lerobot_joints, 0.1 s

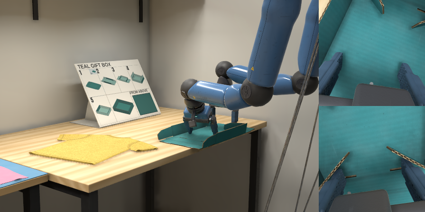R joints -1 1 101 0 -102 -82, 442 -206 29, 0 0 -100, 99 -11 0, 94. L joints -23 9 82 32 -75 -65, 470 -77 20, 5 -58 -81, -100 -9 0, 94. Torso joints 699. Base. Camera -302 1498 414, 52 -84 -17, -85 -53 0
{"right_j1.pos": -1.3, "right_j2.pos": 1.2, "right_j3.pos": 100.8, "right_j4.pos": 0.2, "right_j5.pos": -101.9, "right_j6.pos": -82.1, "right_grip.pos": 100, "left_j1.pos": -23.3, "left_j2.pos": 9.3, "left_j3.pos": 81.9, "left_j4.pos": 32.0, "left_j5.pos": -74.8, "left_j6.pos": -65.4, "left_grip.pos": 100, "t1.pos": 699.5, "forward.pos": 0.0, "left.pos": 0.0, "turn_left.pos": 0.0}

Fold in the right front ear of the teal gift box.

{"right_j1.pos": 0.2, "right_j2.pos": 1.2, "right_j3.pos": 100.7, "right_j4.pos": 0.3, "right_j5.pos": -101.9, "right_j6.pos": -83.6, "right_grip.pos": 100, "left_j1.pos": -23.7, "left_j2.pos": 9.3, "left_j3.pos": 80.4, "left_j4.pos": 31.4, "left_j5.pos": -73.3, "left_j6.pos": -65.8, "left_grip.pos": 100, "t1.pos": 698.8, "forward.pos": -0.1, "left.pos": 0.0, "turn_left.pos": 0.0}
